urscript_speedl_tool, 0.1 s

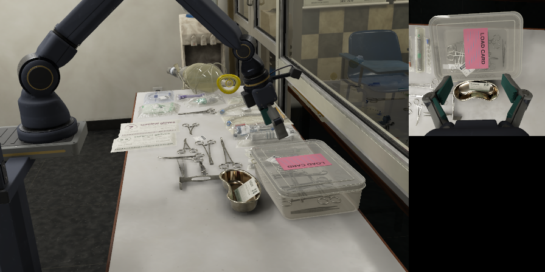R 162 422 1124, 34 94 6, 17 0 -99, 96. Camera 601, -2 36 93, 100 4 0

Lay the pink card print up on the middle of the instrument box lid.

speedl(in_tool([-0.007, 0.002, -0.008, 0.00, 0.00, 0.00]), a=5)
rq_move(0)
